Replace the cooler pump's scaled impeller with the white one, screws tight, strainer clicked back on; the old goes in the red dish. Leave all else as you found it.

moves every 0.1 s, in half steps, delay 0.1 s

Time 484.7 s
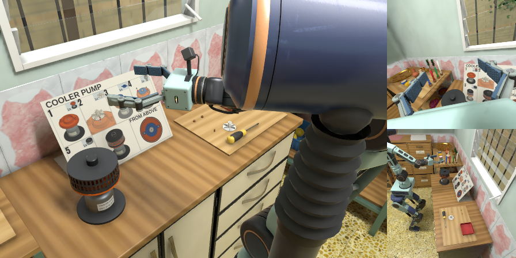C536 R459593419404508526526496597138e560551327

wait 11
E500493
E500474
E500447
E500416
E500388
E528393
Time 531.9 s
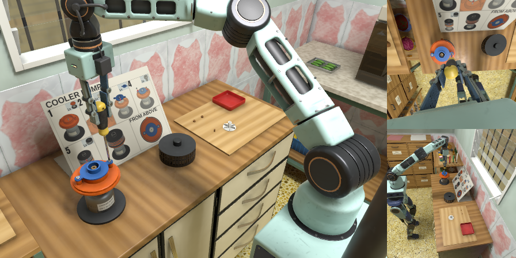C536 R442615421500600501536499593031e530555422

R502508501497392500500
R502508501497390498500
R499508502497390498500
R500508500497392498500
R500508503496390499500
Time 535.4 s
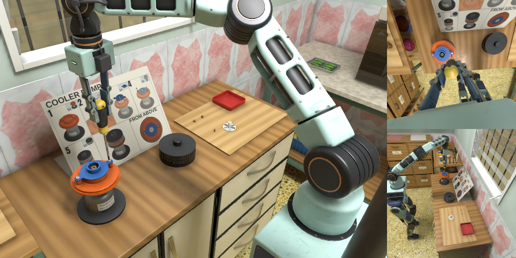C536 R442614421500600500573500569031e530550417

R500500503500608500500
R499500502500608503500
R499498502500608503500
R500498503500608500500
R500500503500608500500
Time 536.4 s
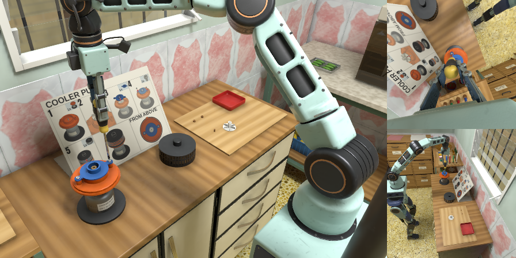C536 R442614422500600500549500413031e529543408

hold
R500500503500500500500
hold
R500508503
R502516501500494500500
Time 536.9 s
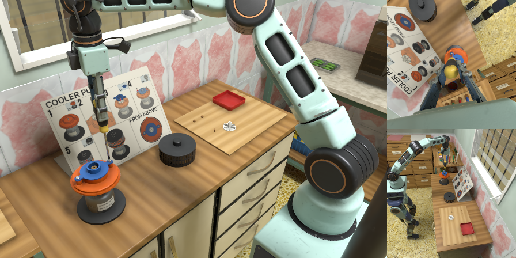C536 R442615422500600500549500413031e529543409

R500512500501456498500
R500506497501414498500
R498506499501394498500
R500506500500390497500
R500506500500390497500e503522527
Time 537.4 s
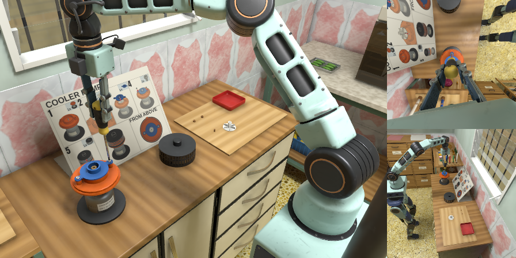C536 R442615422500600500595500467031e529546412

R502506501500390497500
R502506501498392499500
R502506501500390500500
R502506501500390500500
R502506501501392498500
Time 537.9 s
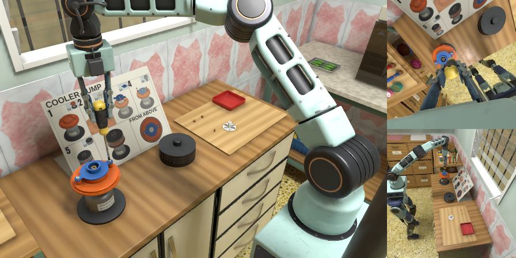C536 R442615421500600500577500564031e530550418

R502508501501390498500
R502508501500392500500
R500508503498390499500
R500508503500390497500
R500508503498388499500
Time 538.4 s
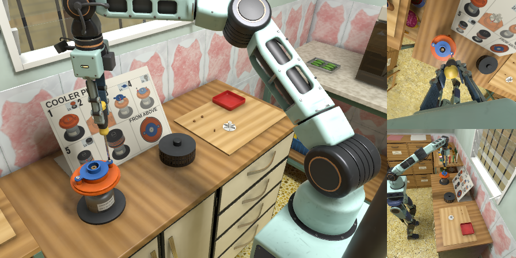C536 R443615421500600500487500599031e530555422

R500508503500390500500e501528523
R500508503498390499500
R499508504498392499500
R499508504498390499500
R498508503498390499500
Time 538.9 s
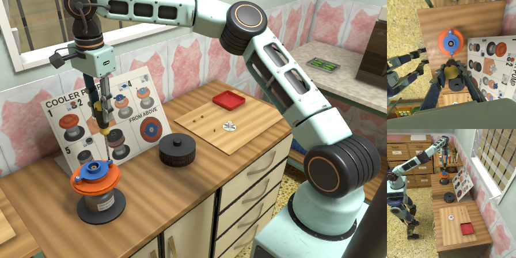C536 R443615422500600501409500540031e529560426

R498508503498390499500
R498508503498392499500
R499506502498392499500
R499506502498398499500
R497506500498434499500
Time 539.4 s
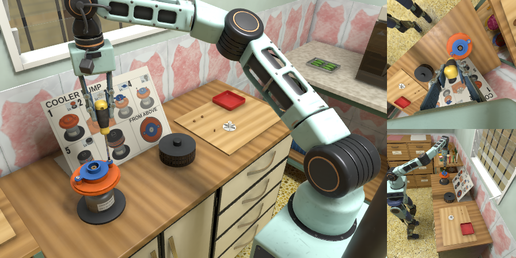C536 R443615423500600501417500445031e528565428

hold
hold
R500506500
R500504500
R499498502
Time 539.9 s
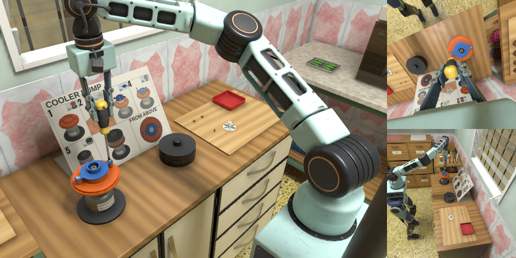C536 R443615423500600501422500437031e528565428

R500492500498506499500
R501490498500544500500
R501494498500586503500e504490498
R501498498500604503500
R501500498499606502500
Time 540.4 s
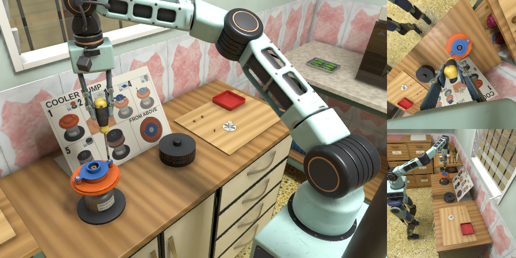C536 R443614422500600500401500484031e529563427

R501500498499608502500
R500500497499608502500
R501498498500608500500
R500498497500610500500
R498498499500610500500
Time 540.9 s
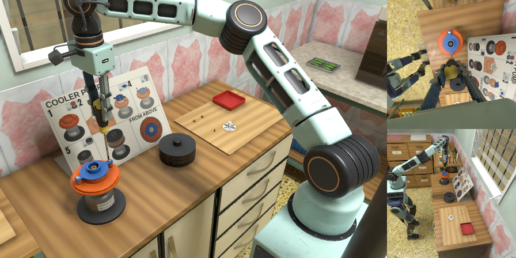C536 R443614422500600500434500576031e530558424

R498500499500610503500
R498500499500606503500
R500500500500608500500
R498498499500606500500e497488488
R497500500502608501500
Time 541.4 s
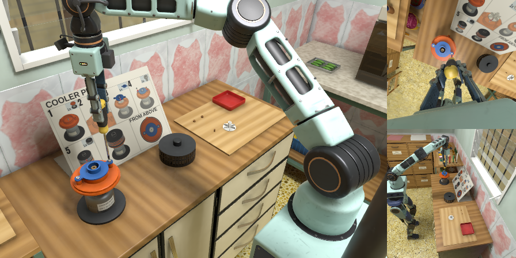C536 R442614421500600500530500595031e530553420

R497498500500610503500
R498498499499606502500
R500498500499608502500
R499500502500608500500
R499498502500608500500
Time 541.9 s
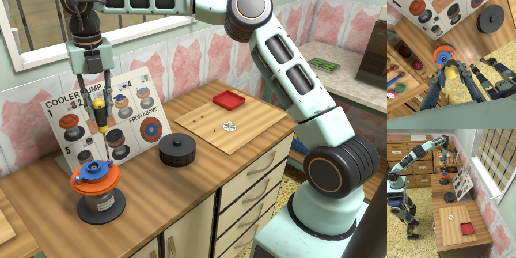C536 R442614422500600500597500524031e530548415

R499500502499608502500
R500500503500606503500
R503498502500606500500
R502498501500608500500
R500500503500602500500
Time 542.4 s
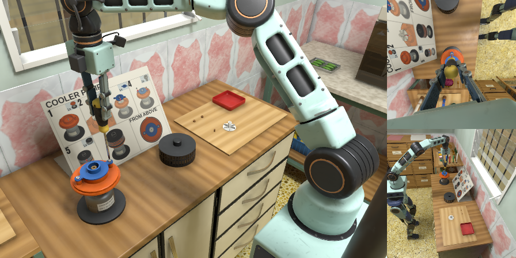C536 R442614422500600500572500431031e529544410

R500498503500564500500
R500498500
R500500500500504500500
hold
hold
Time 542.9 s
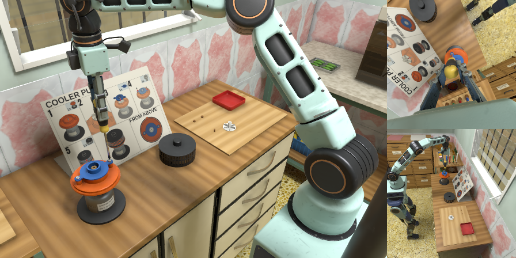C536 R442614422500600500549500413031e529543408

R500508500
R498516499500492500500
R497512500500456500500
R498508499500414500500
R498506499500394500500
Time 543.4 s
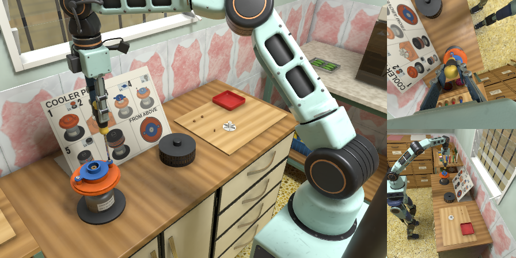C536 R441615422500600500574500433031e529545410

R498506499500392500500e504518525
R498506499500392500500
R500506500500392500500
R500506500500390500500
R500506500500388500500
